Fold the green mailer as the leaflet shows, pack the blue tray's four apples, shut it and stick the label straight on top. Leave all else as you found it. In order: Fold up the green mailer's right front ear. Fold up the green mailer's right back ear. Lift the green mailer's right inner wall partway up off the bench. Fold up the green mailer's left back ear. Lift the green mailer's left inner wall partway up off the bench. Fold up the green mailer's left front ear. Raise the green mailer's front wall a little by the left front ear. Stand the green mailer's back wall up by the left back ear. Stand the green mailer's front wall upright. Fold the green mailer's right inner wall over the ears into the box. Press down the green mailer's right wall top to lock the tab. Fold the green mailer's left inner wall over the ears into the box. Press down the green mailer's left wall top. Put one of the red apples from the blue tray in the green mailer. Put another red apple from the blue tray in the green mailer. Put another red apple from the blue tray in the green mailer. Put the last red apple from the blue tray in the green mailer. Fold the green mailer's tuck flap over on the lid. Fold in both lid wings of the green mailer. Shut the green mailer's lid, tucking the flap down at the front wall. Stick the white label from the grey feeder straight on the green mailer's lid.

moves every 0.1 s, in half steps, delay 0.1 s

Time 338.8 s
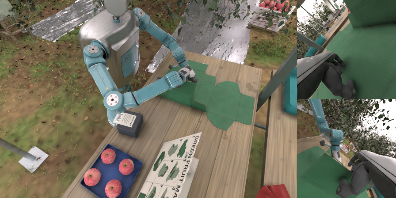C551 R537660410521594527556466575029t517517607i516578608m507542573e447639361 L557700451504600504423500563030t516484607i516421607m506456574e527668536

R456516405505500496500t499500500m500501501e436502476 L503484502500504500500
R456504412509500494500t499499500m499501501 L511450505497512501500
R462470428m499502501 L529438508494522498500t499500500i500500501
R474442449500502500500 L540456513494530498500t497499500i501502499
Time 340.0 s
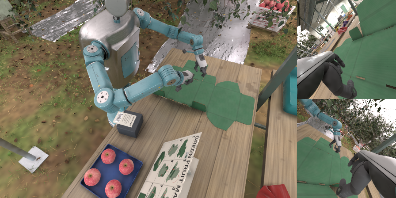C551 R538649396514598511581482556030t516516607i516578608m506544574e447627358 L577686457504599490466511593030t517485608i516422608m506456574e535655546

R542514524492536512500 L556504514491536499500
R540520520493536510500 L558514511494534498500
R533522515495530507500 L554526510497528498500
R524520511496524502500 L548534508498522499500
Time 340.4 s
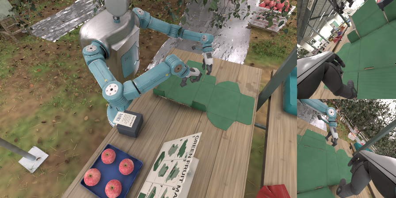C551 R546652401507600503594492534030t516516607i516578608m506544574e456623363 L588687460501599483490517598030t516485608i516422608m506456574e538651541

R519518508497522501500 L546540507501518498500
R522524510498524503500 L535534505501514498500
R529534510498530503500
R533542513497536505500 L505506503
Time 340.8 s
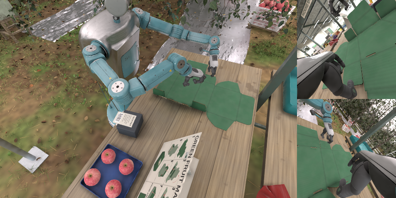C551 R551656403505600500598495517030t516516607i516578608m506544574e461623366 L597693461499598482504518598030t516485608i516422608m506456574e540645526

R534546514497538505500 L502502504
R535554512498538503500
R535566509496538502500 L500502500500500500500
R530582509496534502500e536528544 L500502500
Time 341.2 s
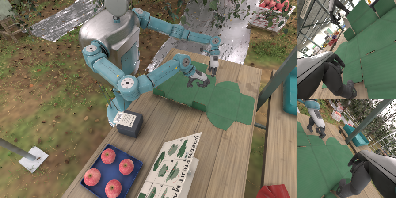C551 R558666405501600497600499490030t516516607i516578608m506544574e469626373 L597694462499599483505517598030t516485608i516422608m506456574e540645525

R523596509498526503500e526536540
R514606505499516502500e515548532
R506612502e504554522
R502598501e497546515
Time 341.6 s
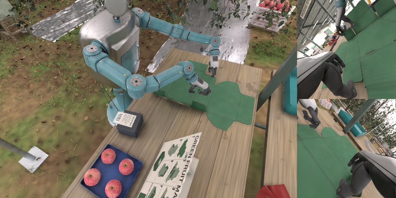C551 R563688407498600495596501470030t516516607i516578608m506544574e475636383 L597694461499598483505517598030t516485608i516422608m506456574e540645525

R499566502
R500538500
R500530500
R498526499
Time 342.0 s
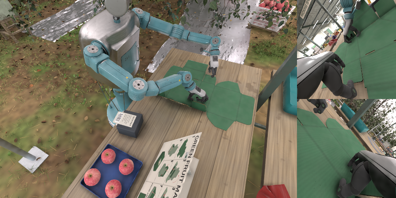C551 R563700407499600495596500471030t516516607i516577607m506544574e475641385 L597694462499598483505517598030t516485608i516422608m506456574e540645525

R498528499i500501500
Rt500499501
Ri500501501
Rt501498501
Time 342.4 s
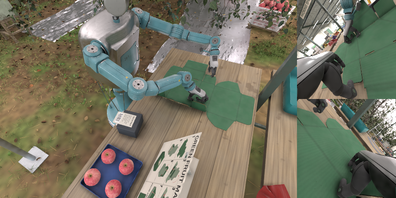C551 R563700407499600495596500470030t515516607i516578607m506544574e475641385 L597694462499598483505517598030t516485608i516422608m506456574e540645525

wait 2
Rt502498501 L506502499
Ri500502502 L507504497
hold
Rt502498501
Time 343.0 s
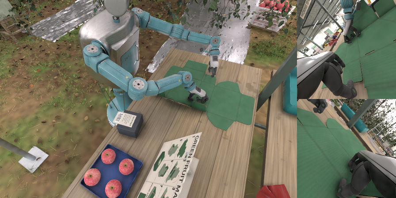C551 R563700407499600495596500471030t515516607i516577607m506544574e475641385 L598694462499598483505517598030t516485608i516422608m506456574e540644524

hold
Ri499503502
Rt503498501
L505514496
Ri499504502 L509530494500502500500
L507532493
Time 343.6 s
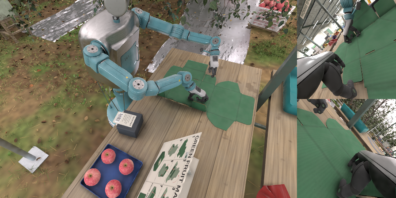C551 R564700407499600495596500471030t515516607i516577607m506544574e475641385 L598696461499598483505517598030t516485608i516422608m506456574e540643520

L503524492
Rt503497500 L498514489
Rt504497500i499505501 L495506482
L492506480
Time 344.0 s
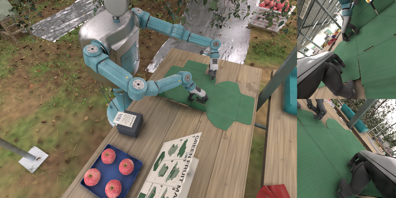C551 R564700407499600495596499471030t515516607i516577607m506544574e475641385 L598699460500598483506517598031t516485608i516422608m506456574e540642517

L491506477t500499499
L491506477t501497499
Ri499504502 L493504478t502496498
L494498481
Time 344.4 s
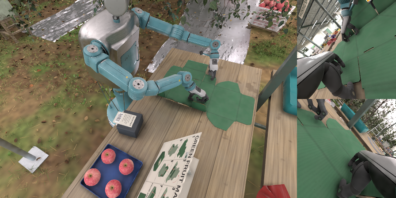C551 R563700407499600495596500471031t515516607i516579607m506544574e475641385 L597699459500599484506516598034t513488608i516422608m506456574e539643518

Rt505497501 L494490481t504494498
Ri499503502 L493474478t505494497
L491460474t506493497
Rt506498500 L487456469t507493496
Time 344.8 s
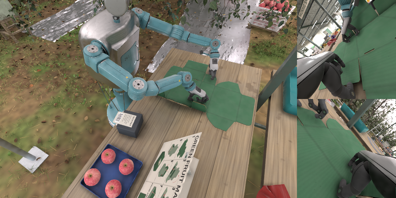C551 R564700406499600495596499471032t514515607i516579607m506544574e475641384 L597695458500599483506517598033t512487608i516422608m506456574e540644521

L483458464t507493496
L476460450
Rt507498500 L468464437t506496497e500496493
Ri500502502 L462480428e499500484
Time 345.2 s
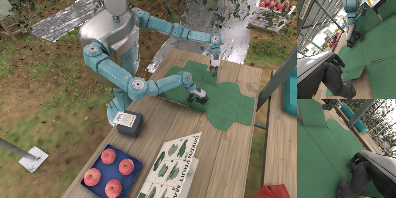C551 R563700406499600495596499471031t515515607i516580608m506544574e475641385 L594683452500599483506517598026t516480605i516422608m506456574e541642522

L463496426t503502500
Rt507498500 L464514429t502505501
Rt507498500i499501502 L465528430t501506502
L470542438t500506501
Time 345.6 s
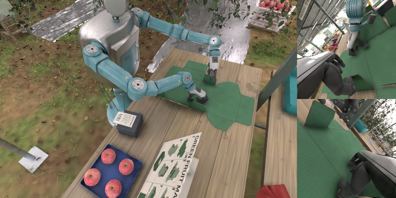C551 R563700406499600495596499471031t515515607i516580608m506544574e475641384 L586682438499599483506517598026t520480605i516422608m506456574e539643515

Rt507498500 L476554447t499505501
L483568462t498504500
L489574473t497503500
Ri499501501 L496558485
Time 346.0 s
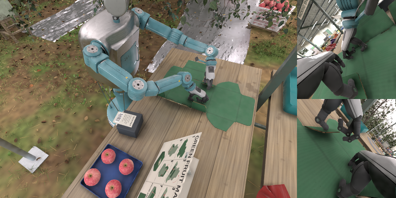C551 R564700406499600495596499471031t516515607i516579608m506544574e475641384 L581691428499598483506517598030t519485607i516422608m506456574e536645509

L500526493
L507490505t498501499
R497528505i500500501 L511456515
R488502511501498503500 L522430532t498501499
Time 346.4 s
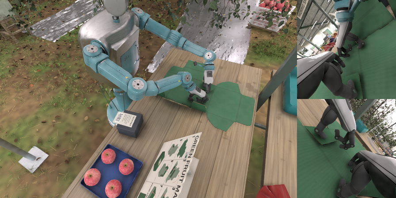C551 R564700406499600495596499471031t516516607i516579608m506544574e475641384 L581695428499599483506517598031t516485607i516422608m506456574e535646508

R474468521499496502500 L528430548
R451456539500490500500t501499500i500499501 L527430552t500500499
R427470557500484500500t495501500i500499500e472490464 L522422546t501499500e520466538
R417502565500480500500i500499499e471504471 L525442556500502500500e519470540
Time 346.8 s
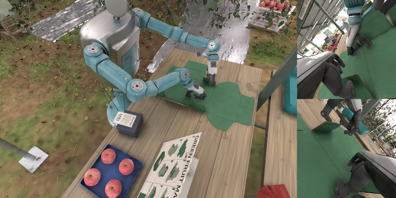C551 R556694413499600495597500476033t521514607i516579609m506544574e471639379 L586679437500598482506518598031t515485607i516422608m506456574e540641517

R421522562500482500500e475516480 L532476580502506501500
R445532545501488503500t498501500 L533500600502510501500
R475532519501494503500 L530506605500510500500
R495530504 L517518603500510500500
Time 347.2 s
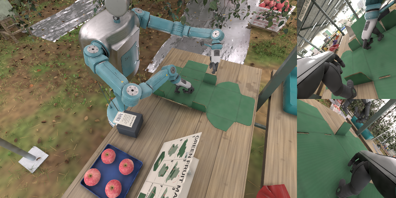C551 R543698423500600494599500487031t516515607i516578608m506544574e467643376 L592674454499599483511517598030t516484607i516422608m506456574e542639528

R500532500 L502530600499512502500
R500528500 L490542597500512500500
L482550594502512501500
Rt501499500 L477554591502512501500
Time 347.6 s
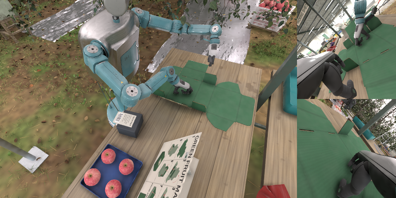C551 R542700424500600495599499487030t515516607i516578607m506544574e467643377 L592680475498598483519517597030t516484607i516422608m506456574e540645543

L477554591501512503500
Rt502499500 L475554590501512503500
L475554590502512501500
L483538564500510500500e481506545
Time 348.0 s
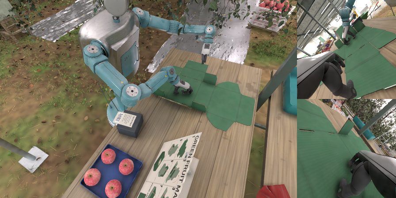C551 R542700424500600495599500487030t515516607i516578607m506544574e467643377 L586689492496598483526517595030t516484607i516422608m506456574e536650553

L495518528
Rt503499500i500500501
hold
Rt503499501
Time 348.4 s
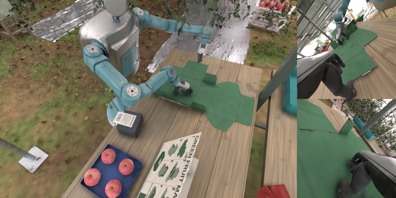C551 R542700424500600495599500487030t515516607i516578607m506544574e467643377 L584694501495598483530518594030t516484607i516422608m506456574e534651559

L503508495
Rt504499501i500501502 L504522491
L505534486
R499528497 L504530491
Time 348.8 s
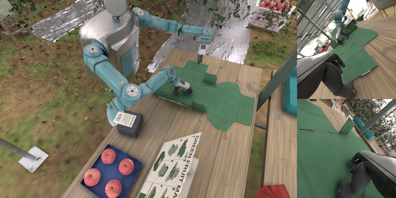C551 R542700424500600495599500487030t515516607i516578607m506544574e467643377 L584698499495598483530518594030t516484607i516422608m506456574e534652557

L501518491
Rt504499500 L496508488
L494506481
L494504481
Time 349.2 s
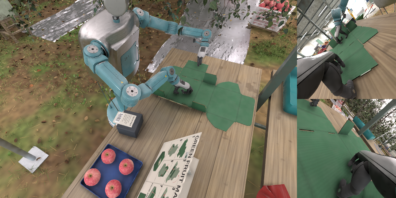C551 R542700424500600495599500488030t515516607i516578607m506544574e467643377 L583699497495599484530517594031t516485607i516422608m506456574e533653556

L494504481
L494504484499502502500
Rt505499500i499502501 L496500485
L496492485t501496499
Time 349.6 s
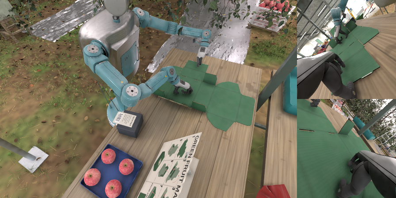C551 R543700424500600495599500488031t515515607i516578607m506544574e467643377 L583699497495599484530517594034t515488608i516422608m506456574e534653556

L494480484t501495498
Ri499502502 L492460480t501494497
L489448473t502493496
Ri499503502 L485446465t502492496
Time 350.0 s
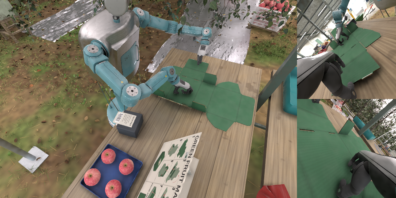C551 R543700424500600495599500488030t515515607i516578607m506544574e467643376 L582691495496599484530516594034t515488609i516422608m506456574e534651558

L482452459t502492496
L479460452
L482470459496500502500
Rt506498501 L496484488489500505500t501497498
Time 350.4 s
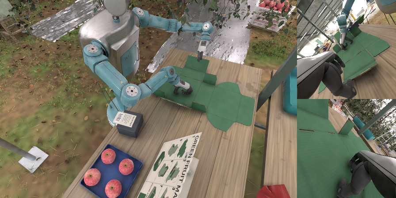C551 R542700423500600495599499488030t515516607i516578607m506544574e467643376 L579681489496599483530517594027t516481606i516422608m506456574e535649557

L515500520483500508500t501499499
Ri499503502 L527516545477500509500t500502501
L530534552473500511500t499505502
L527554542472500510500
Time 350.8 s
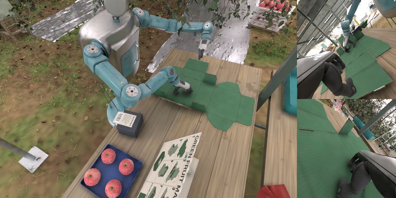C551 R542700423500600495599499488030t516516607i516578607m506544574e467643376 L582683496490594469529533590027t517481606i516422608m506456574e534651558

Ri499504502 L518562527473500508500
L505554506476500507500
Rt506497500 L496538488480500508500
L485520468487500505500
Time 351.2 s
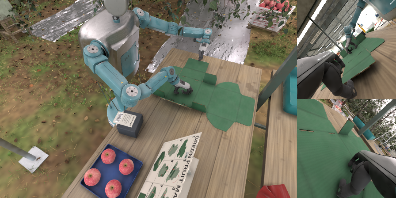C551 R543700423500600495599499488030t516516607i516578607m506544574e467643376 L583693497485586452526551582030t516484607i516422608m506456574e534655553

L480502455e488518507
L479484452
L480468458
L484444467
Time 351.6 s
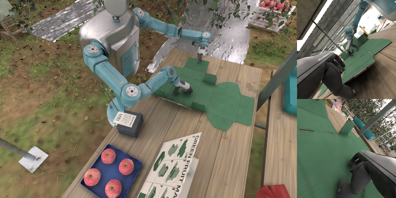C551 R543700423500600495599499488030t516516607i516578607m506544574e467643376 L579691489484585450526553581030t516484607i516422608m506456574e532657554

Ri499505502 L486428471503500499500
L485422468508500498500
L484424460512500496500
L477432448515500496500
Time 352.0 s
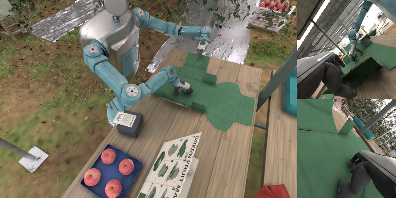C551 R543700423500600495599499488030t516516607i516578607m506544574e467643376 L575674482486588455527547584030t516485607i516422608m506456574e532654557

L471442439518500495500
Rt505497500 L469452433518500495500e520472477
L466460429515500496500
L463470426
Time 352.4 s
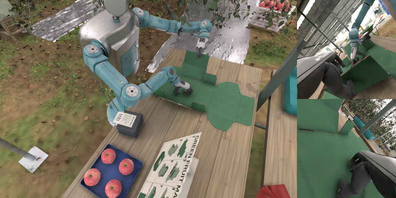C551 R543700423500600495599499488031t516516607i516578607m506544574e467643376 L568663468489593466529536589030t516485607i516422608m506456574e537649553

Ri499505502 L472482442503500499500
L504502498
L531522550496500502500
Rt504497501 L543538575489500505500
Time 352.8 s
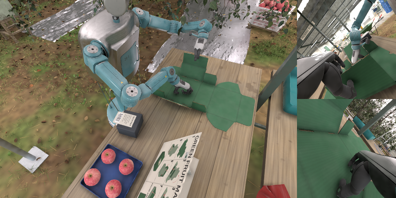C551 R543700423500600495599499488031t516516607i516578607m506544574e467643376 L567662466489594466529535589030t516484607i516422608m506456574e537649551

R497518501 L543540575484500506500
R493490503 L542532573485500504500
R482464509500498500500 L541514571488500504500
R459462521500494500500t499500500i499501500e490482483 L534478564
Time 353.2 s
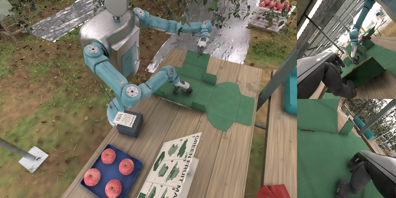C551 R541697424499600495599500488035t520513608i515583609m506544574e467642375 L576668482486589457527545585030t516484607i516422608m506456574e534651558

R438482528500492500500t497502499i501497498e484492482 L515458556503500499500
R434510530500490500500i501496498e480508486 L470472547513500495500e486478556
R447526524500492500500t498501499 L427494542522500493500e467486584
R468530515i500498500 L405504539524500493500
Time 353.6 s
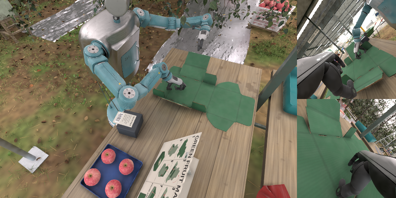C551 R529697430500600495600499494032t517515607i516579607m506544574e463643372 L571662493489592464528538588030t516484607i516422608m506456574e531647569

R491530503t499500500 L404508538526500494500
R500532500 L405516532523500494500
R500528500 L413530518521500495500
R499528497 L434554487514502497500
